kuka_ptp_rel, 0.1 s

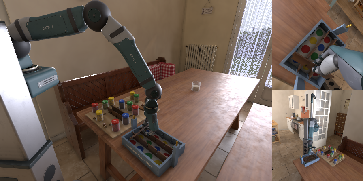R joints 83 70 81 35 53, 155 -496 835, 42 50 -75, -58 -49 -65, 0, tips 14 37 124, 24 50 126, 6 54 125. Torso joints 793. Base. Camera -438 -516 1303, 92 9 -39, 9 -100 -2

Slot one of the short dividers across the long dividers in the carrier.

PTP_REL {A1 0.03, A2 0.37, A3 -0.76, A4 1.10, A5 0.87}
